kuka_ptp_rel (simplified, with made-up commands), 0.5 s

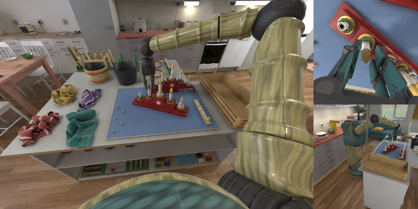R joints 131 38 48 103 -62 -72 -114, 737 -198 182, 0 0 -100, -29 -96 0, 27. Torso joints 559. Base. Head -20 43. Camera 128 -29 593, 69 -25 -68, -34 -94 0

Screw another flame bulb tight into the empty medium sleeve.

PTP_REL {A1 -0.02, A2 -0.05, A3 0.04, A4 -0.11, A5 0.06, A6 -0.04, A7 -0.35}
GRIP(11.1)
